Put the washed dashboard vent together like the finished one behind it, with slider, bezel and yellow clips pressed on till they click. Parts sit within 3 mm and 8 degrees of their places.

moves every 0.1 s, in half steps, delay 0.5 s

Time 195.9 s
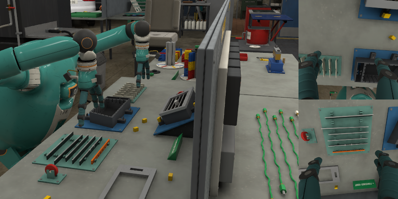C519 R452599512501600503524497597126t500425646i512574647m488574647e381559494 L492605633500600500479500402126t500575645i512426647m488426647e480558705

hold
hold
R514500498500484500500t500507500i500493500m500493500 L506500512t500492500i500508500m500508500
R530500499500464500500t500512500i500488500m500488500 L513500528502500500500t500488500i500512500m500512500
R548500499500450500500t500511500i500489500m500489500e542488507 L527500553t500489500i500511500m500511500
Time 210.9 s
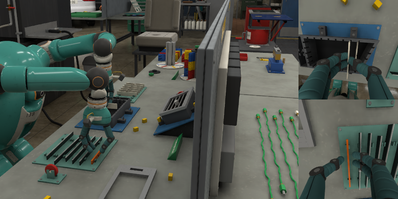C519 R457626504495600501403495525019t500481645i512517647m488517647e385566496 L457616586502600510477510403000t500508644i512494646m488494646e446563653

L502506500500502512500
L502508500500500510500
L500508500
L502504498
L506504498
L502506500498500494500
L496508502496500490500
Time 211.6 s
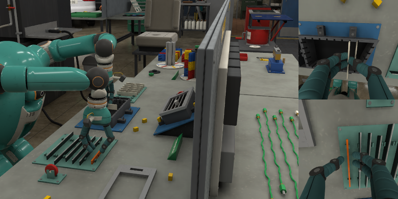C519 R457626504495600501403495525019t500481645i512517647m488517647e385566496 L457617586497600509476508403000t500507644i512494646m488494646e446565653

hold
L500502500500500498500
hold
hold
hold
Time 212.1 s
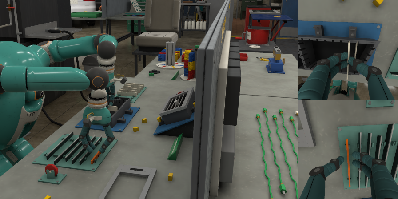C519 R457626504495600501403495525019t500481645i512517647m488517647e385566496 L457619586499600508476508403000t500507644i512494646m488494646e447565654

Lt500478487m500521489
hold
L502500500
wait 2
L502520500t500488494i500510495m500511495
L502536500t500499500i500501500m500501500
L502536500t500501500i500499500m500499500
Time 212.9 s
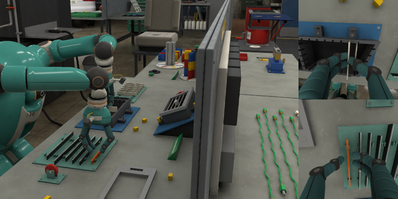C519 R457626504495600501403495525019t500481645i512517647m488517647e385566496 L457619586501600508476508403000t500508645i512494646m488494646e447565654

L500526498t500502500i500497500m500497500
Lt500503499i500496499m500496499
L500500500t500507500i500492500m500491500
L500484502t500507500m500493500
L502472508
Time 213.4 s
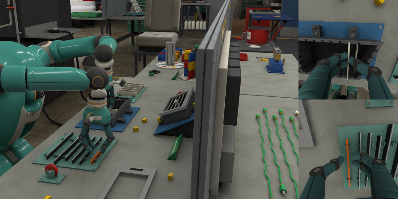C519 R457626504495600501403495525019t500481645i512517647m488517647e385566496 L457624586501600508476508403000t500509645i512493646m488493647e448568654

L509464540e507472542
L518462578m500499500
L524472601
L523488607498500500500
L523498609
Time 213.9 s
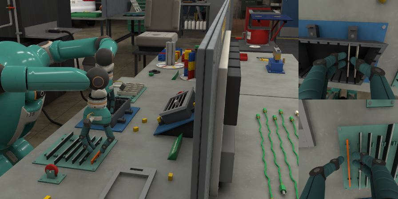C519 R457626504495600501403495525019t500481645i512517647m488517647e385566496 L457624586501600508476508403014t500516645i512485646m488485647e448567655

L525500609
L525500609
L523500609
L523500611e474496597
L525500611e468498595
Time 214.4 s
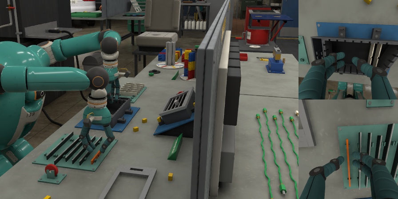C519 R457626504495600501403495525019t500481645i512517647m488517647e385566496 L462618609502600507476507403017t500518645i512484646m488484647e450564681

L525500609500500502500e464502589
L523504607e460500581
L521518603
L520530595500500500500
L515534560
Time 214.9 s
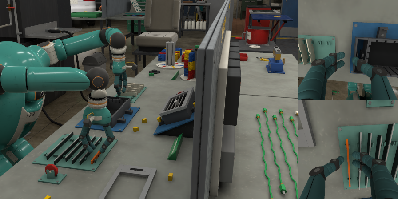C519 R457626504495600501403495525019t500481645i512517647m488517647e385566496 L468618643501600507476507403017t500518645i512484646m488484647e444564708

L507530524
L502518504
hold
hold
L498512500t500497500i500504500m500504500
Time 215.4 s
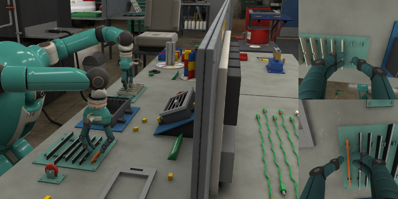C519 R457626504495600501403495525019t500481645i512517647m488517647e385566496 L473622667500600506476506403017t500518645i512484646m488484647e434566727

L498526498t500496500i500505500m500505500
L498522498500498500500m500505500
L500510498t500496501i500505500m500505500
L500504500t500496501i500505500m500505500
Lt500496500i500505500m500505500
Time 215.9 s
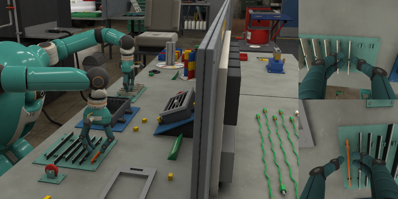C519 R457626504495600501403495525019t500481645i512517647m488517647e385566496 L473626668501600506476506403017t500518645i512484646m488484647e434567727

Lt500494500i500505500m500505500
Lt500494500i500504500m500504500
Lt500495498i500504498m500504498
L500498500t500486492i500511494m500512494
L500488500t500478486i500518490m500519490
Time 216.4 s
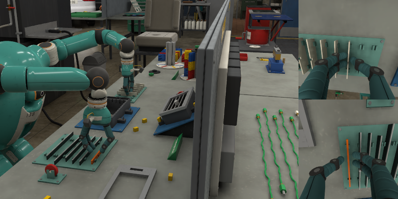C519 R457626504495600501403495525019t500481645i512517647m488517647e385566496 L473630668501600506477506403003t500512646i512491647m488491647e434569727

L500470496t500476484i500519489m500520489
L495446474t500476485i500520489m500520489
L487432446t500477486i500520490
L480448411e536476435
L475472385502500500500e544482415
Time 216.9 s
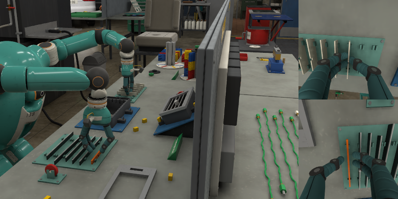C519 R457626504495600501403495525019t500481645i512517647m488517647e385566496 L473629668500600506477506403000t500508645i512494646m488493647e434568727

L473490373e547488397
L473498371502500498500
L471500373
L471502373
L473500373500500500500
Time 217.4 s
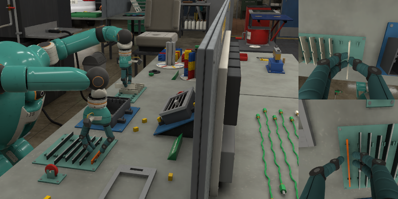C519 R457626504495600501403495525019t500481645i512517647m488517647e385566496 L470616653501600506477506403000t500507644i512494646m488494646e441563714

L473500375502500500500
L473500381
L475502395500500498500
L484504430
L491506462
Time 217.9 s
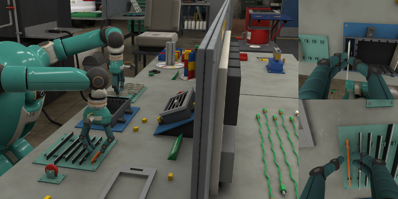C519 R457626504495600501403495525019t500481645i512517647m488517647e385566496 L463616618501600508477508403000t500507644i512494646m488494646e450563682

L496504486500500500500
hold
hold
L502502500502502504500
L502506500504502510500
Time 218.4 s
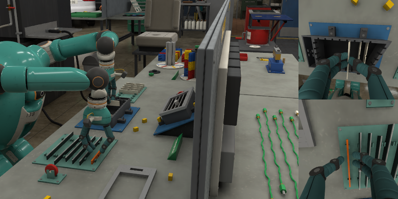C519 R457626504495600501403495525019t500481645i512517647m488517647e385566496 L458616592502600510477510403000t500507644i512494646m488494646e448563659

L500508500
L500508500
L504506500
L506504498
L502506500498500496500
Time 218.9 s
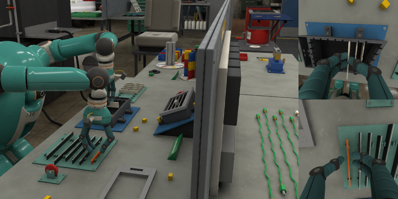C519 R457626504495600501403495525019t500481645i512517647m488517647e385566496 L458617591500599511476510403000t500507644i512494646m488494646e447564657

L498508500496500490500
L498506502
hold
Lt500478487i500521489m500521489
hold
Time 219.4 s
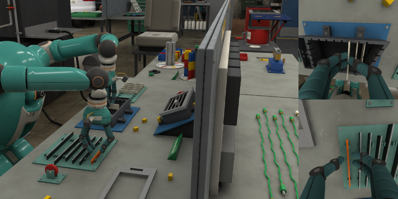C519 R457626504495600501403495525019t500481645i512517647m488517647e385566496 L458618591498599511476510403000t500507644i512494646m488494646e448565657

L500504500t500483491i500516492m500516492
L500518500t500494498i500506498m500506498e502500498
L500534498t500501500i500499500m500499500
L502534498t500502500i500498500m500498500
L502526500t500502499i500497500m500497500
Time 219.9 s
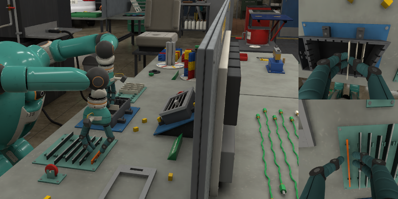C519 R457626504495600501403495525019t500481645i512517647m488517647e385566496 L458619591502599510476510403000t500508644i512494646m488494646e448565658

Lt500503499i500496499m500496499
L500498500t500508500i500492500m500492500
L500484500t500506501
L500472508
L509464542
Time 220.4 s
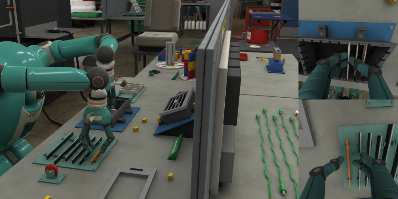C519 R457626504495600501403495525019t500481645i512517647m488517647e385566496 L458626591502599510476510403001t500510645i512492647m488492647e449567658

L518462578498500500500
L523474603
L525490611498500502500
L525498613498500502500
L525500615
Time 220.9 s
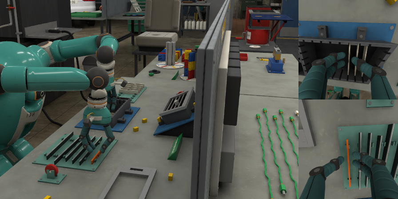C519 R457626504495600501403495525019t500481645i512517647m488517647e385566496 L458622592502600510476510403016t500517645i512484647m488484647e449565662

L525498615498498502500e479496608
L525500613
L525500613
L525502615498500500500
L525502615
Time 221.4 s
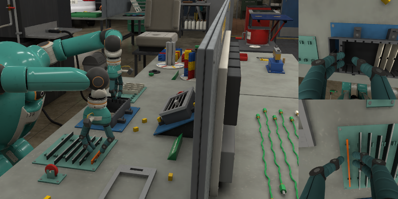C519 R457626504495600501403495525019t500481645i512517647m488517647e385566496 L465618624502600507476507403016t500517646i512484647m488484647e449564692

L525504613
L525516607500500502500e452500569
L522530595498500502500
L513532558
L505530524
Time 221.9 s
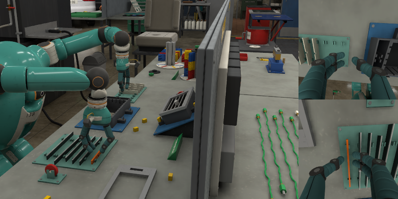C519 R457626504495600501403495525019t500481645i512517647m488517647e385566496 L470618653501600505477505403016t500517646i512484647m488484647e439565719

L502518504500500500500
hold
hold
hold
L500514500t500495500i500505500m500505500
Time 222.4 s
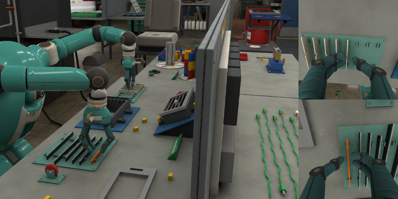C519 R457626504495600501403495525019t500481645i512517647m488517647e385566496 L475624676500600503477503403017t500517646i512483647m488484647e429566732

L500526500
L500522500t500495500i500505500m500505500
L500512500t500495500i500505500m500505500
Lt500495500i500505500m500505500
Lt500495500i500505500m500505500
Lt500495500i500506500m500506500
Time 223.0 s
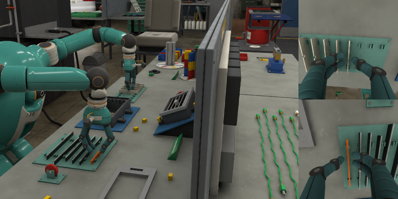C519 R457626504495600501403495525019t500481645i512517647m488517647e385566496 L475627676500600503477503403013t500515646i512485647m488485647e430567732

Lt500491496i500507497m500507497
Lt500482489i500514492m500514492
L500498500t500475483i500519488m500519488
L500488500t500476485i500519490
L498470496t500476486i500519490m500520490
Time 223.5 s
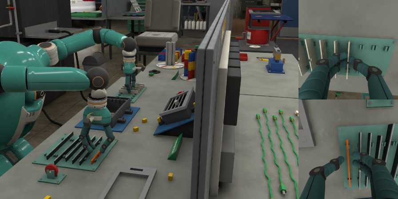C519 R457626504495600501403495525019t500481645i512517647m488517647e385566496 L475630676500600503477503403000t500509646i512491647m488491647e430568732

L495446474
L487432444502502498500i500520490
L480448407e542480439
L475472381504500500500e552484419
L471490369e556492401
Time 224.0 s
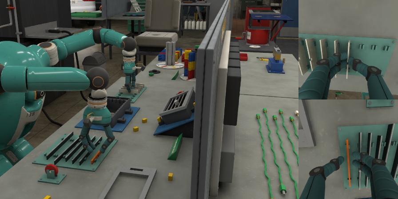C519 R457626504495600501403495525019t500481645i512517647m488517647e385566496 L475628676500600503477503403000t500507644i512493646m488493646e430567732

L471498365502500500500e551494395
L469500365502500498500
L469500365
L469502367502500500500
L471500369502500500500
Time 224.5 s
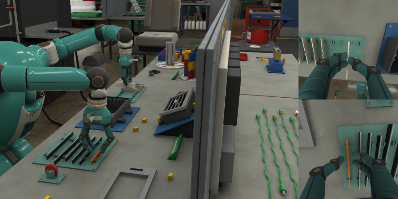C519 R457626504495600501403495525019t500481645i512517647m488517647e385566496 L470616654501600505477505403000t500507644i512493646m488493646e441563714

L473502379
L475502393502500498500
L482504428
L491506462
L498504488
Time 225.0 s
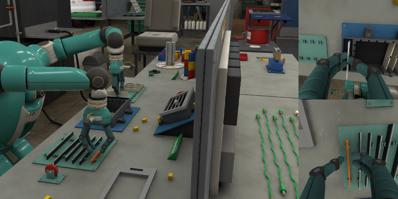C519 R457626504495600501403495525019t500481645i512517647m488517647e385566496 L463615617501600508477508403000t500507644i512493646m488493646e450563681

hold
L500500500
hold
hold
L500502500502500506500
